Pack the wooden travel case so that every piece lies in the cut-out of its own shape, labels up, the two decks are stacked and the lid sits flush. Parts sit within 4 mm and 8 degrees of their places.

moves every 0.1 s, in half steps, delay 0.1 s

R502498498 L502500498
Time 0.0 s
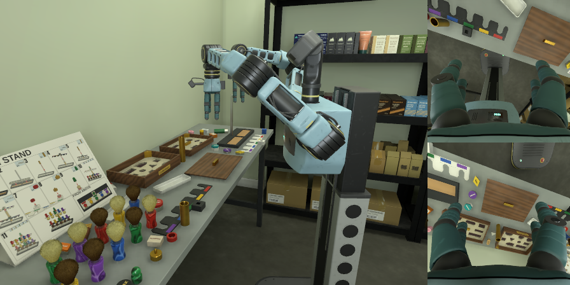C518 R530551597500600500495500400112t519434631i519566631m481566631r481434631e604514608 L499554519500600499505501600112t519566631i519434631m481434631r481566631e528514450

R502500498
Re500494504 Le496492499
Re503486506 Le493484495
Re503476510 Le491474491
Re503472510 Le489470491
Re503470510 Le489468491
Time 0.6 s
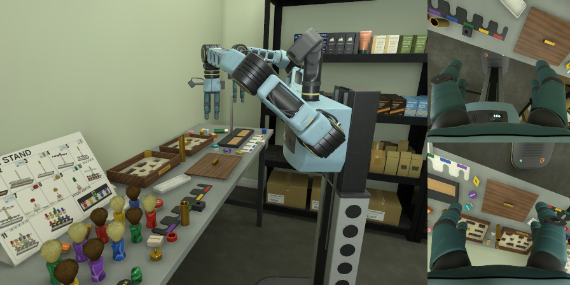C518 R530551597500600500495500400112t519434631i519566631m481566631r481434631e604513609 L499554519500600499505501600112t519566631i519434631m481434631r481566631e528512449

Re503472508 Le491470493
R504496498e503476506 Le493476495
L504498498
hold
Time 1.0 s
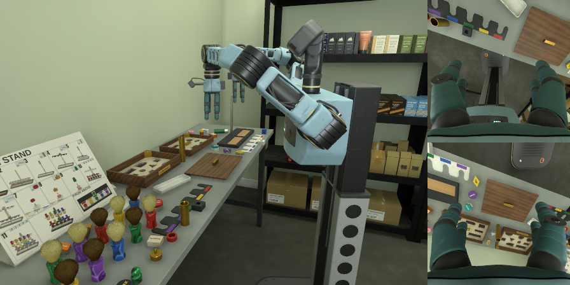C518 R530551597500600500495500400112t519434631i519566631m481566631r481434631e605508610 L499554519500600499505501600112t519566631i519434631m481434631r481566631e526507448

hold
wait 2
R502500500
R501506508496504502500
R498514520491506505500e506528519
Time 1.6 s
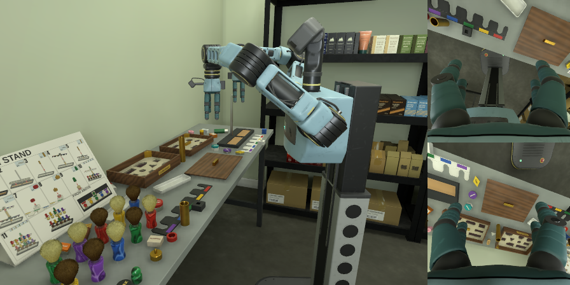C518 R530551597500600500495500400112t519434631i519566631m481566631r481434631e605507611 L499554519500600499505501600112t519566631i519434631m481434631r481566631e526506448

R494526533483510510500e510548531
R489542544477512513500e509568543
R482560549473514513500e504584550
R471578546471514512500e495600555
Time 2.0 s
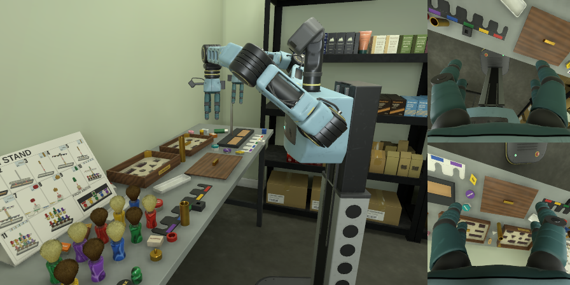C518 R528557604494599489489488401112t519434631i519566631m481566631r481434631e607517616 L499554519500600499505501600112t519566631i519434631m481434631r481566631e526506448

R460598535469510510500e479612555
R446614517471504508500e458620553
R431626494472496503500e435618548
R420630470480488500500e415614543
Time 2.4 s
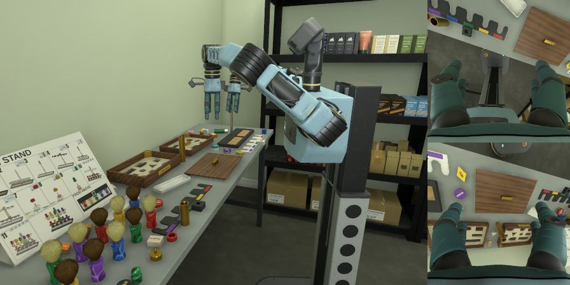C518 R522571608489596474486472405112t519434631i519566631m481566631r481434631e605530623 L499554519500600499505501600112t519566631i519434631m481434631r481566631e526506448

R411630446488480497500e395596533
R407620429500474496500e381574519
R410608420512470497500e374552507 L501500496
R416594424522466497500e374528495 Le500500502
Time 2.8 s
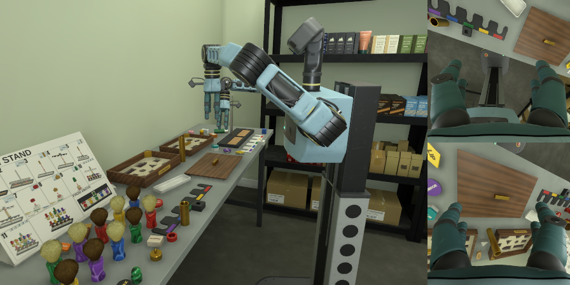C518 R507593599495594467497467406112t519434631i519566631m481566631r481434631e585547629 L499554519500600499505501600112t519566631i519434631m481434631r481566631e526506447

R426578435528466499500e382506488 Le500500504
R434560452536468500500e391486481
R442544471540472501500e404470475
R452530486539476503500e420462475
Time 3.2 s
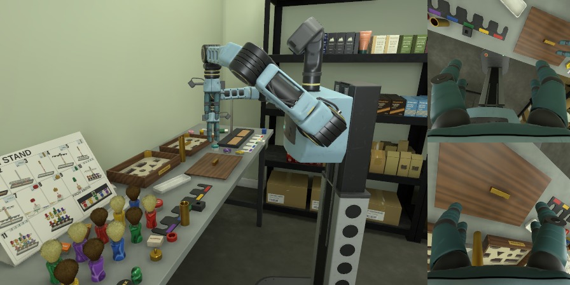C518 R496604591501598481513481403112t519434631i519566631m481566631r481434631e568548626 L499554519500600499505501600112t519566631i519434631m481434631r481566631e526506447

R461520497535480504500e441464479
R472510503529486505500e458472483
R482504504521492504500e472478487
hold
